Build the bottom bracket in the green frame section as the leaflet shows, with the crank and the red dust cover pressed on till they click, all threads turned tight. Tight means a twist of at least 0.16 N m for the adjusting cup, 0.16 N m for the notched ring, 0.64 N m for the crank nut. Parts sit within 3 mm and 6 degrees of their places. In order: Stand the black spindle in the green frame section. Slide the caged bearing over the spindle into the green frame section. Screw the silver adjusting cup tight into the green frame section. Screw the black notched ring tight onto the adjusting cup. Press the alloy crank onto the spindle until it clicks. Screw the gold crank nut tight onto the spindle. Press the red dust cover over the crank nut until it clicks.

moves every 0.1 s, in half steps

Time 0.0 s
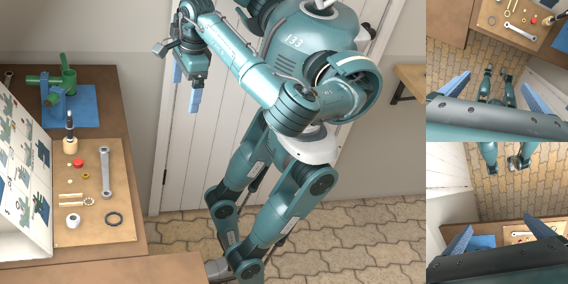C540 R509699563500600500537500407110e494648637 L512683500500600500462500593110e561642445

hold
B502502499
B508507496
B515513493
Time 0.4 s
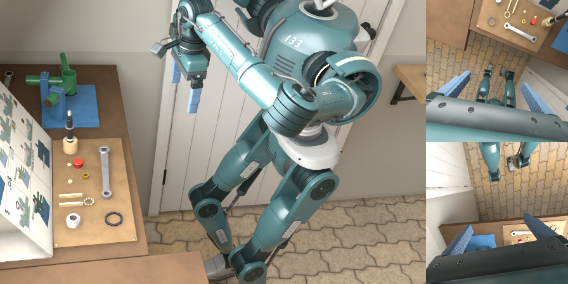C540 R508699561499600499537500407110e494648636 L511683498500600499463501593110e560642443

B523519489
B529525486
B535529484
B538532483
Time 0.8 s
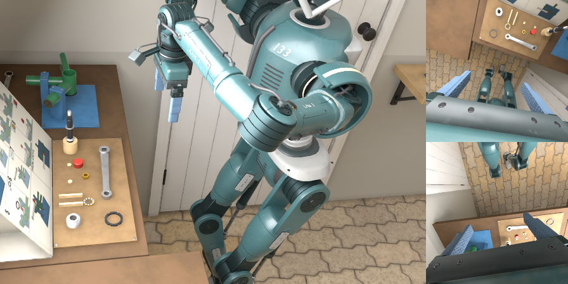C540 R500699550499600500533500406110e490648626 L500683487500600500467500594110e548642432

B541534481
B541535480
B540534481
B538532483
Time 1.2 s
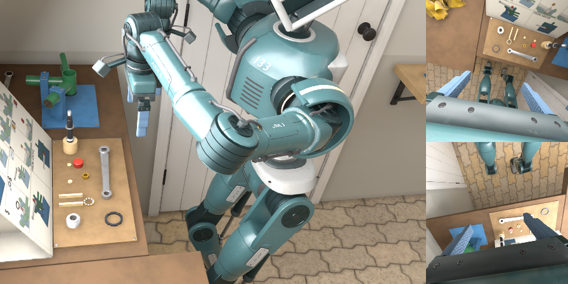C540 R489700535500600500527500404110e483648612 L485683472500600500472500596110e530642414

B534528484
B529524486
B522519489
B514513493
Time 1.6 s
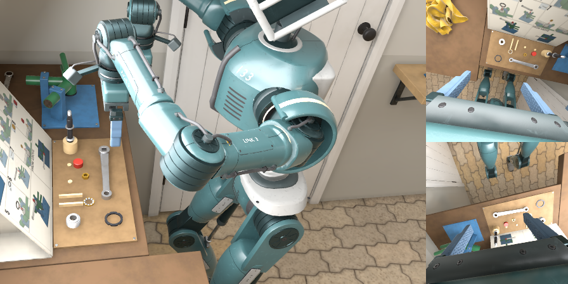C540 R481700526500600500524500403110e477648602 L475683463500600500476500597110e516642403

B506506497
hold
hold
hold
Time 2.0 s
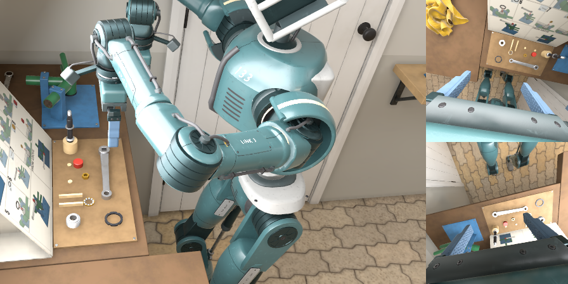C540 R481699526500600500523500403110e477648601 L474683463500600500476500597110e514642401

hold
hold
R500506500e500506500 L500506500e500506500
R500522500e500522500 L500522500e500522500
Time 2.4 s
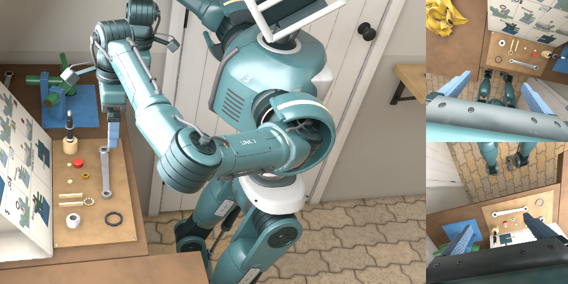C540 R480701526499600500523500403110e477648601 L474684463500600500476500597110e515642401

R500538500e500538500 L500538500e500538500
R500548500e500546500 L500548500e500546500
R500548500e500546500 L500548500e500546500
R500542500e500544500 L500542500e500544500
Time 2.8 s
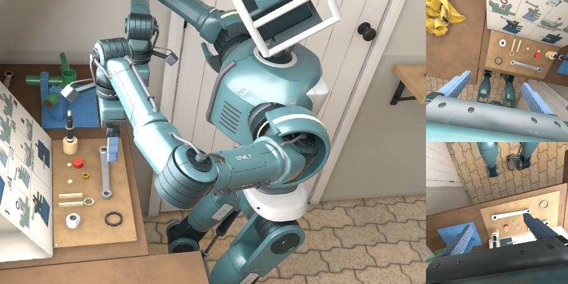C540 R480711525500600500524500403110e476657601 L474694463500600500476500597110e514651401

R500526500e500530500 L500526500e500530500
hold
hold
hold
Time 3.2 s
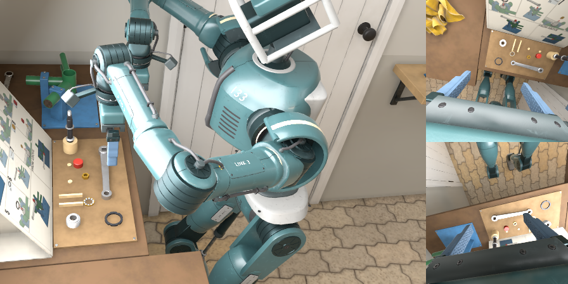C540 R480713525499600500523500403110e477661601 L474696463500600500476500597110e514655401

hold
hold
R476500502500500500460 L511500480500500500460
R449498502500500500460 L525496455500500500460
R417498501500500500460 L540494425500500500460
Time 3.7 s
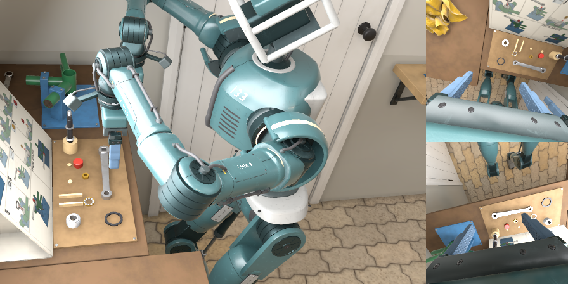C540 R475712526500600500523500403099e476662601 L477696458500600500476500597097e518656397

R394500502500500500460 L551492408500500500460
R378504504500500500460 L559492396500500500467
R377510505500498500460e487506476 L560492392
R388522505501498501463 L559492393
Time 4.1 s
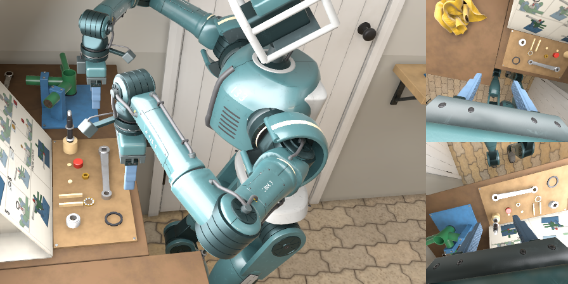C540 R451713527501600500524499403063e474665598 L488694437500600500476500597061e536660383

R407530503501500501500 L555492403e596520459
R445538503 L542494427
R477538501 L528496450
R494524500 L513498477
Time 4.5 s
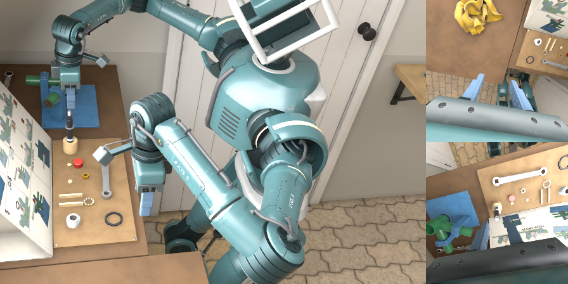C540 R438720527501600500524500403035e472668594 L498693421500600500476500597055e552664377

L504498493
hold
L500500500500498500500
hold
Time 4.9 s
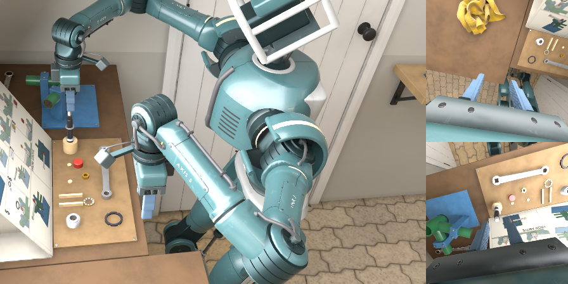C540 R438721527500600500524500403035e472668595 L498692420500600500476500597055e553664376

hold
hold
R497514500
R494528500
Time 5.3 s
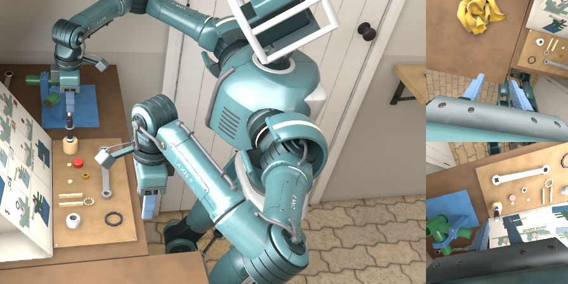C540 R438723527500600500524500403035e472669594 L498692420500600500476500597055e553664376

R494542500
R497546500
R500540500
R501532501
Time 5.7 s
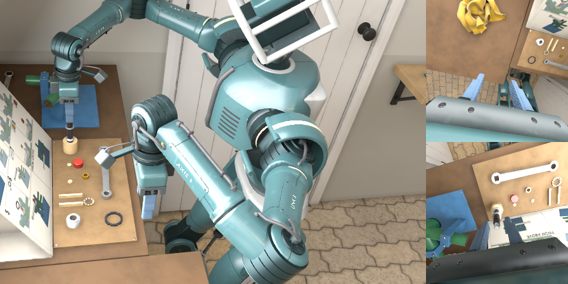C540 R437732527500600500524500403035e471673594 L498692420500600500476500597055e553664376

R500518500
hold
hold
R500500500500500500466
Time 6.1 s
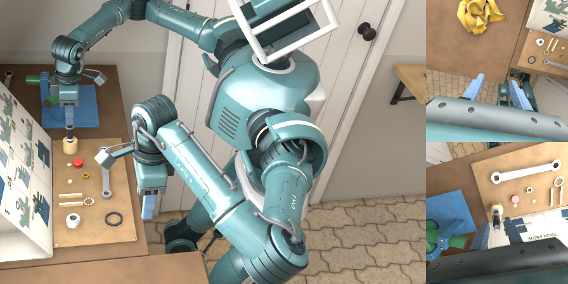C540 R437733527500600500524500403034e471674594 L498692420500600500476500597055e553664376

hold
hold
hold
hold
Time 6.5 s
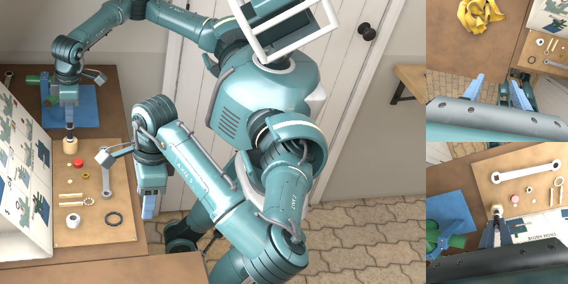C540 R437733527500600500524500403012e471674594 L498692420500600500476500597055e553664376

hold
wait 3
R500476500
R500448500
R499416501
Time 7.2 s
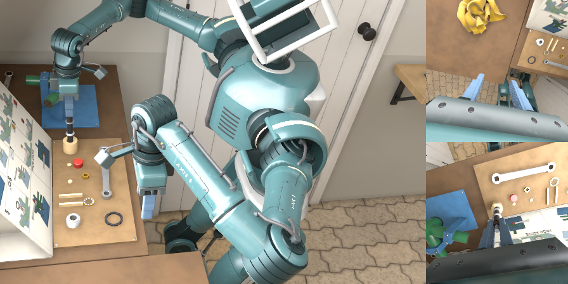C540 R437726528500600500524500403012e471672594 L498693420500600500476500597055e553664376

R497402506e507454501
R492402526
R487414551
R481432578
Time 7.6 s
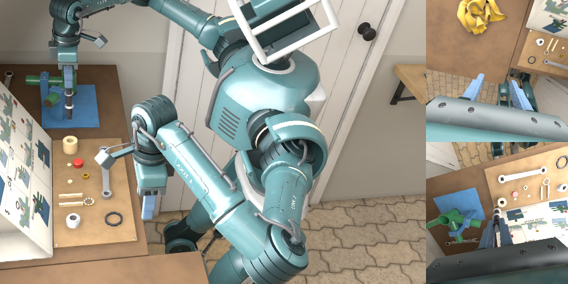C540 R435707535500600500524500403012e474664597 L498693420500600500476500597055e553664376

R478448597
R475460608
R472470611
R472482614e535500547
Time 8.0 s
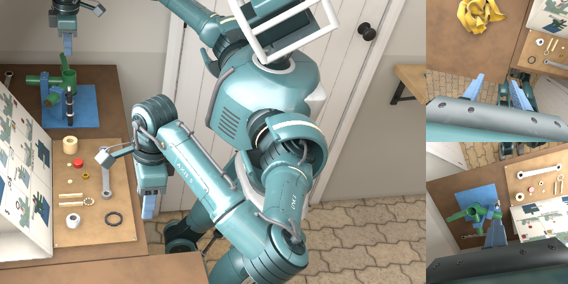C540 R430699558500600500524500403000e481663608 L498692420500600500476500597055e553664376

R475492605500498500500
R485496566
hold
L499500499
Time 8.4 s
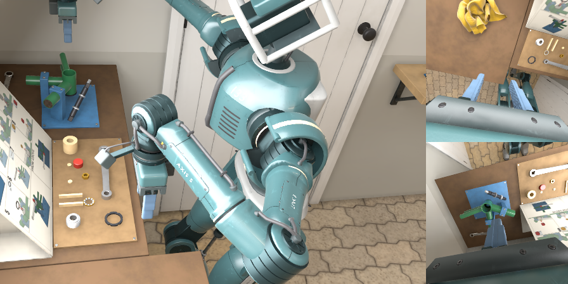C540 R427698570500600499525499403000e485664614 L498693420500600500476500597055e553664376

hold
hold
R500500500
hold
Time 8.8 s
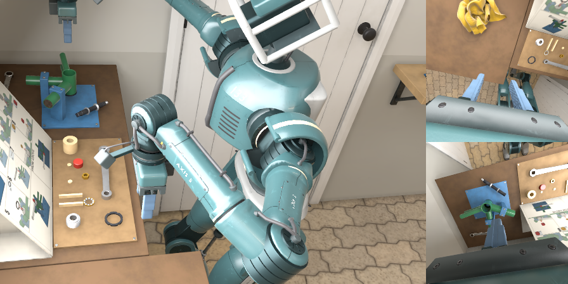C540 R428698570500600500525500403000e485664613 L498692420500600500476500597055e553664376

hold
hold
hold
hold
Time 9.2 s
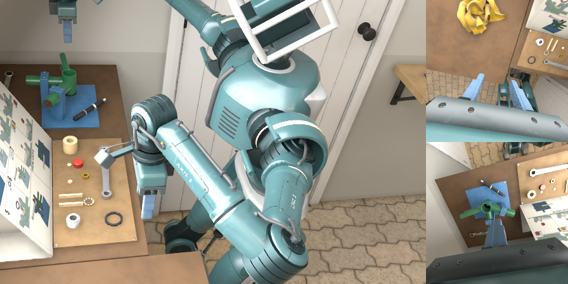C540 R427698569500600500525500403000e485664613 L498692420500600500476500597055e553664376

hold
R507516504493514496530
R514534508486532492500
R523554513477554487500
